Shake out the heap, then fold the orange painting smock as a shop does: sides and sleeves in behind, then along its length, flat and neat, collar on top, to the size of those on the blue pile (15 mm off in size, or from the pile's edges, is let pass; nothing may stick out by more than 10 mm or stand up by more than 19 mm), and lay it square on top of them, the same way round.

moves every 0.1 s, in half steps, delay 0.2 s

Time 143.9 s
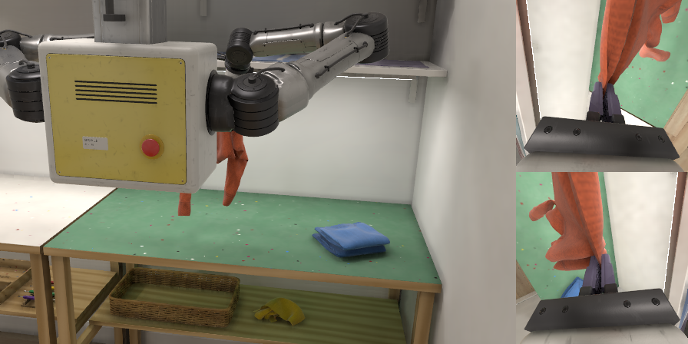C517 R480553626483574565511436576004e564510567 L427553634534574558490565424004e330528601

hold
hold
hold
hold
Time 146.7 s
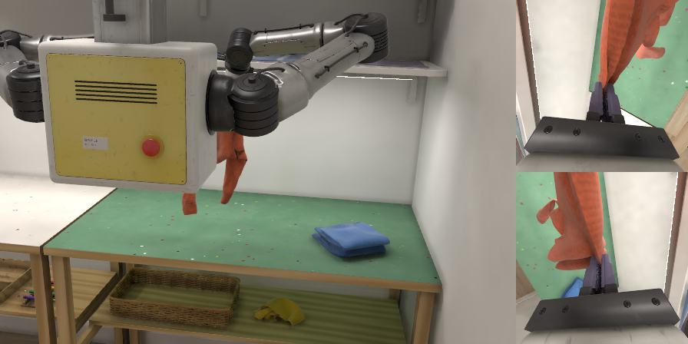C517 R480553626483574565511436576004e564510567 L427553634534574558490565424004e330528601

hold
hold
hold
hold
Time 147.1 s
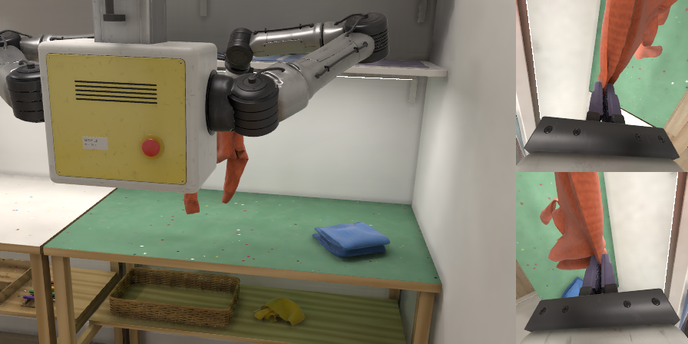C517 R480553626483574565511436576004e564510567 L427553634534574558490565424004e330528601

hold
hold
hold
hold
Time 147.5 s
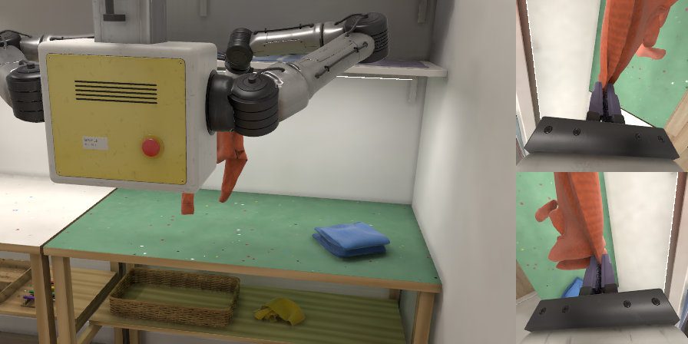C517 R480553626483574565511436576004e564510567 L427553634534574558490565424004e330528601

hold
hold
hold
hold
